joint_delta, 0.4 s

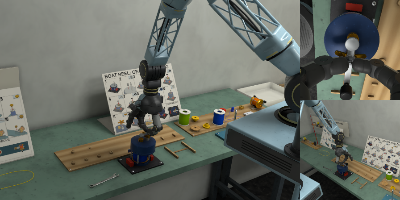R joints -31 45 -19 116 35 24 -12, 615 150 137, 0 0 -100, 100 -6 0, 4, tips 0 -14 158, 30 96 176, 0 13 160, -30 95 176. Torso joints 724. Base. Camera -475 1153 926, 68 -62 -40, -65 -75 7

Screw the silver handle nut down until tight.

R500501501501501498501504t500498500i500500500m500502500r500502500 B500500500
